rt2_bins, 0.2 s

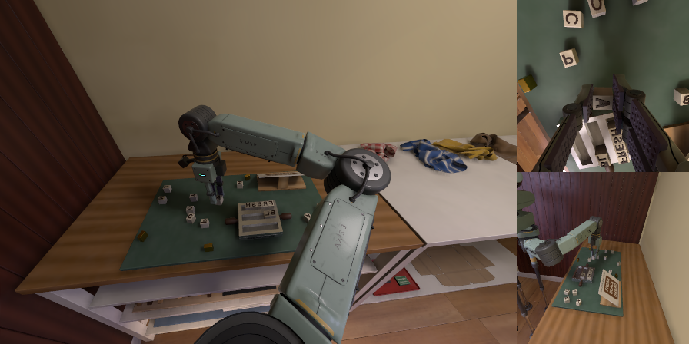R 648 85 108, 1 1 -100, 96 -27 1, 23. Base. Camera 241 -10 514, 78 -9 -62, -11 -99 0

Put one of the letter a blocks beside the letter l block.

0 114 88 127 127 128 150 255 128 128 128
